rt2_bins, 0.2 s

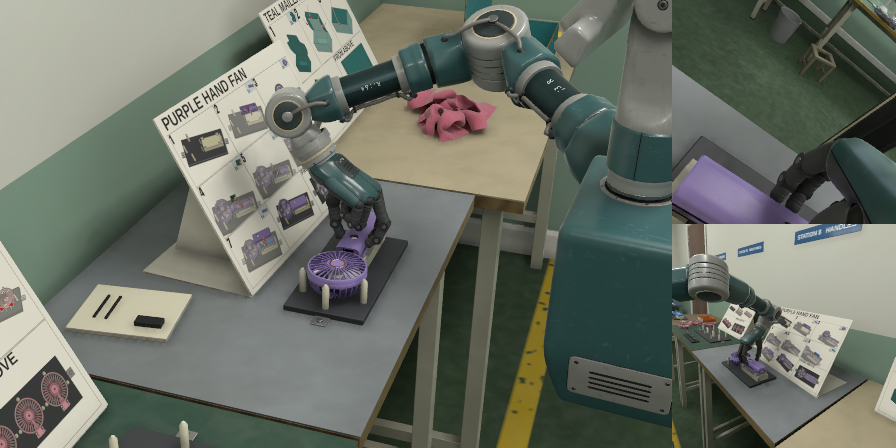R 480 -302 60, 1 -2 -100, -100 -6 -1, 34, tips 14 22 125, 24 71 125, 6 72 125, -10 43 55, -22 42 51. Base. Camera -3 941 783, 34 -82 -47, -92 -39 1

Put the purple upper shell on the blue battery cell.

0 128 128 126 128 128 128 203 128 128 128 128 128 128 128 128 128 128 128 128 128 128 128 128 128 128
